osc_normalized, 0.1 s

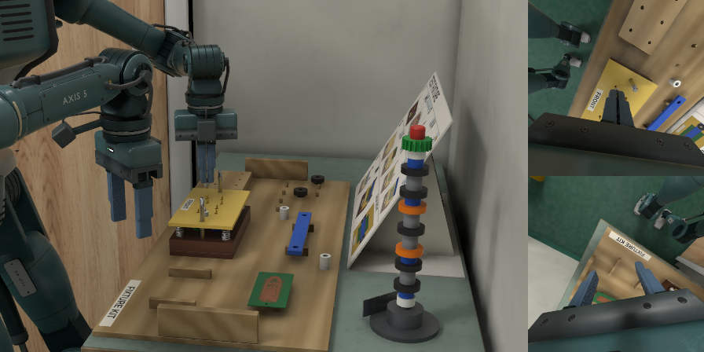R 347 -221 156, 0 0 -100, -70 71 0, 66. L 381 131 110, 1 0 -100, 97 25 1, 2. Base. Camera 668 -1205 557, -13 94 -31, 99 14 1

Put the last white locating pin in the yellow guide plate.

[0.000, 0.000, 0.000, 0.000, 0.000, 0.000, -0.20, 0.001, -0.003, -0.008, 0.000, 0.000, 0.000, 1.00, 0.000, 0.000, 0.000]
